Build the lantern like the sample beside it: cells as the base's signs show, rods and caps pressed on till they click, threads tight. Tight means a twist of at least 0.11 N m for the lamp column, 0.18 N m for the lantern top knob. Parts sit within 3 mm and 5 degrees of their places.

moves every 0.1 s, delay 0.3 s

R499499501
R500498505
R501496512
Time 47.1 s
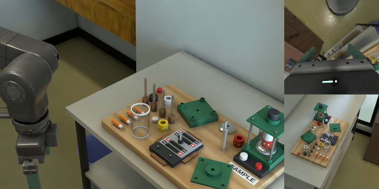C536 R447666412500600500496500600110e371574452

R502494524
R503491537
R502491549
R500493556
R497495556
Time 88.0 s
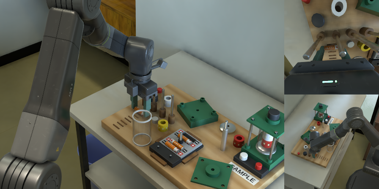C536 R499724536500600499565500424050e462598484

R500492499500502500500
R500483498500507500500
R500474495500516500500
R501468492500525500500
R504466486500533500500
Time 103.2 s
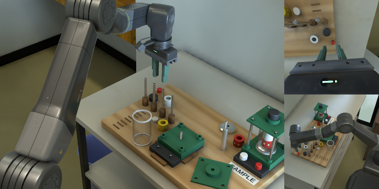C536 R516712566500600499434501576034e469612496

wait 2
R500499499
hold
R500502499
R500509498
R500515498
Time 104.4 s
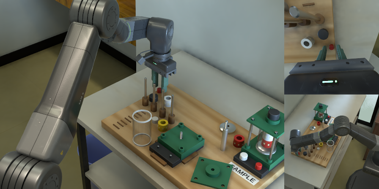C536 R516724567500600500434500576034e470618500

R500499498500499500466
hold
R500499499
hold
hold
hold
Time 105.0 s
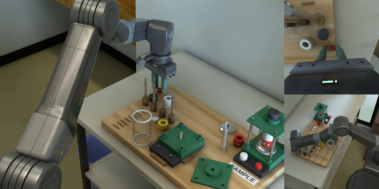C536 R516725567500600499434500575034e471619501

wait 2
R500490498
R502480496
R510474487
R518475477
R526481464
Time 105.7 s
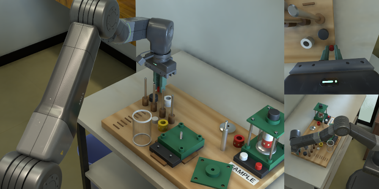C536 R516722567500600500434500575017e470618500

R530489454
R529493447
R525494444
R518494443
R512494443
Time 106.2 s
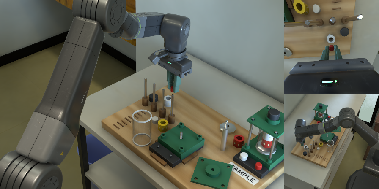C536 R528713549500600500434500575017e475608490

R505494443
R499494442
R492494441
R486494442
R480494443
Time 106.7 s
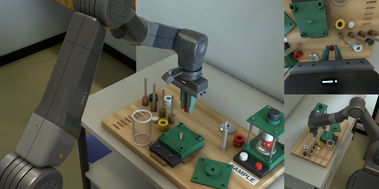C536 R535710518500600500434500575017e478596473

R476496446
R476504454
R479513465
R486517479
R493517490
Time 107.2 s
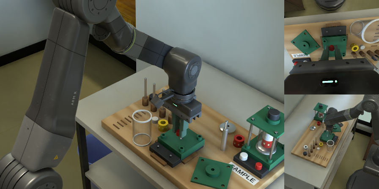C536 R526708488500600500434500575017e471584455

R498511497
hold
hold
hold
R499502500
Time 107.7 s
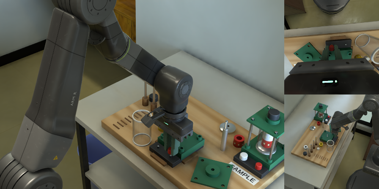C536 R521715480500600499434500575017e471583453

R499504500501500500500
R499506500
R499507499
R499509499
R500509500
R500507500
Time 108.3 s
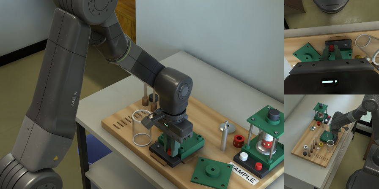C536 R520717480500600500434500575017e472584454

R499505499
R499508499
R499511499
hold
hold
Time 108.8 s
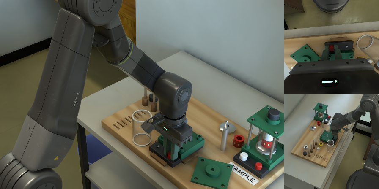C536 R521720480500600501434500575017e474585456

R499502499500501500500
R499498499
hold
hold
hold
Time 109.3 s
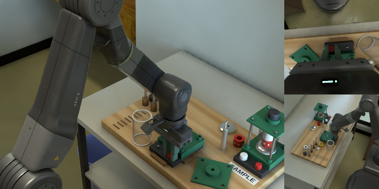C536 R521721480500600500434500575017e474586456

R500498500500500500511
hold
hold
R499498499
R499498499
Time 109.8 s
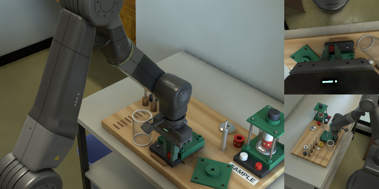C536 R521721480500600500434500575017e474585456

R499491499
R500483500500500500538
R501475504
R504472511
R510479522
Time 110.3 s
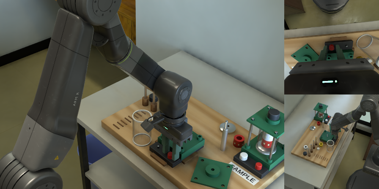C536 R521718480500600500434500575038e473585455

R517490532
R526499539
R533504542
R539506540
R543506535
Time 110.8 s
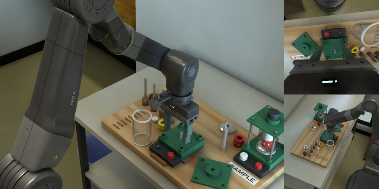C536 R527708491500600500434500575066e471583455

R547506529
R550506524
R549507517
R545509511
R531511506
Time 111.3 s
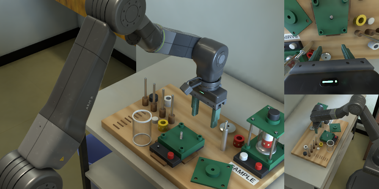C536 R550712511500600500434500575066e485597469

R517511502
R506506501
R501501500
hold
hold
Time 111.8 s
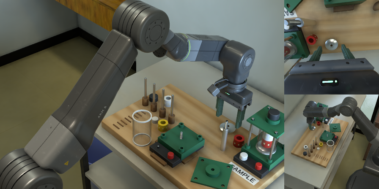C536 R568717516500600500434500575066e499612474

R499508500
R499515500
R499518499
R500514499
R500508499
hold
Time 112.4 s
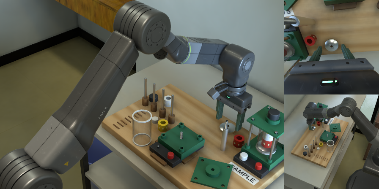C536 R568721516500600500434500575066e500614475

hold
R499499500500500500480
hold
hold
hold
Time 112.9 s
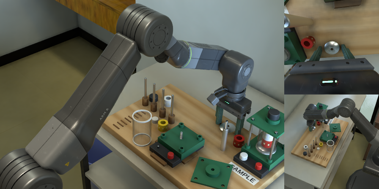C536 R568725516500600500434500575066e501616476

R499499499500500500495
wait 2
R498492499
R495484497
R484479491
R472478485
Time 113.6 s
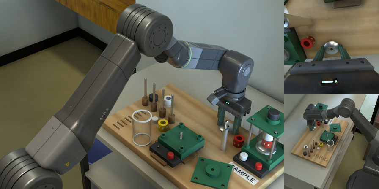C536 R568725516500600500434500575049e501616476

R461478480
R454479477
R451480475
R452481476
R457484478
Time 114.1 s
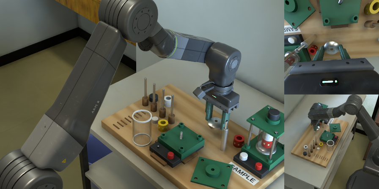C536 R554714509500600500434500575049e492603470

R464489481
R475497487
R485504492
R493504496
R498501499
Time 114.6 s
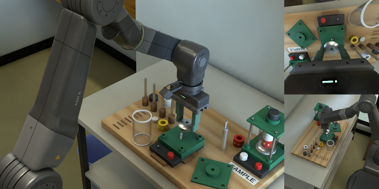C536 R532706497500600500434500575049e475587459

hold
hold
R499501499
R499504500
R500506500
R500507499
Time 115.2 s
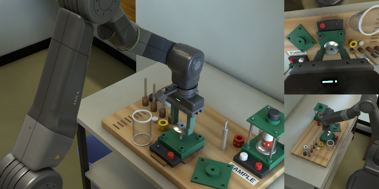C536 R529708496500600500434500575049e473586458

R499508499
R499509499
R500511500
R500513499
R499510499
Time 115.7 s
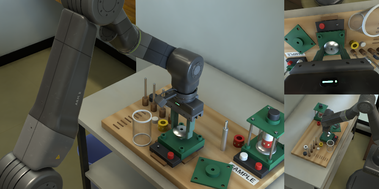C536 R529712496500600500434500575049e474587460

R499505499
R499502500
hold
hold
R500499499
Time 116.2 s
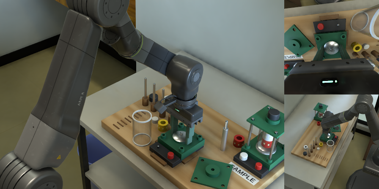C536 R529717496500600500434500575049e477589463

hold
hold
R499499500
R499500500500500500511
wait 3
R499499499
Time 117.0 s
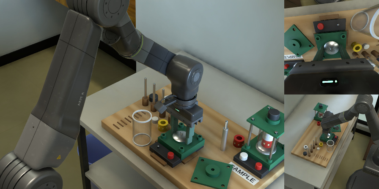C536 R529717496500600500434500575049e477590463

R499493499
R499486499500500500472
R502479499
R506474499500502500500
R517473497500505500500
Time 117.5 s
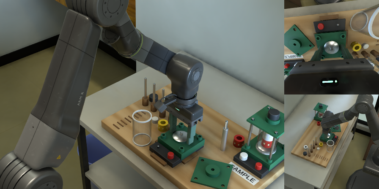C536 R529715496500600500434500575060e476589462

R530474495500507500500
R541474494500510500500
R546475494500512500500
R544479494500511500500
R539483495500509499500
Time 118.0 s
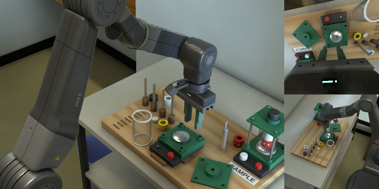C536 R539702495500600500441500581032e476586457

R528491496500506499500
R516501497500503500500
R507504498500502500500
R502502499
hold
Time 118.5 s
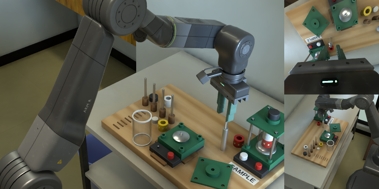C536 R560693493500600500455500589032e485591456

hold
hold
hold
R499499500
R498499501
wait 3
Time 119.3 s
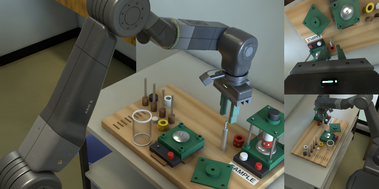C536 R561695492500600500456500590032e487592457

R500507499
R500515499
R499525499
R499531499
R499534500
R499533500
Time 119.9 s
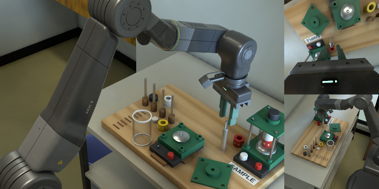C536 R561698492500600500456500590032e488593457

R499526499
R499517499
R499507500
R499502500
hold
